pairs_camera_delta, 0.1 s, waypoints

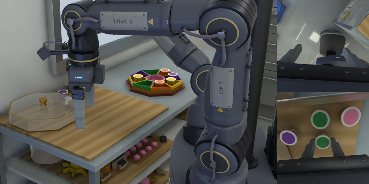R -229 -25 1740, -1 92 39, 57 -32 76, 40. L -123 46 1015, -1 92 39, 7 -39 92, 110. Base. Camera 705, 2 -92 -39

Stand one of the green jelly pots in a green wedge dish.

R: position x=+12 y=-25 z=-1 rotation rx=+0.1 ry=-0.7 rz=+0.1 grip=-3 | L: position x=+0 y=+0 z=+1 rotation rx=+0.0 ry=+0.0 rz=+0.0 | base forward=+0 left=+0 turn_left=+0.0
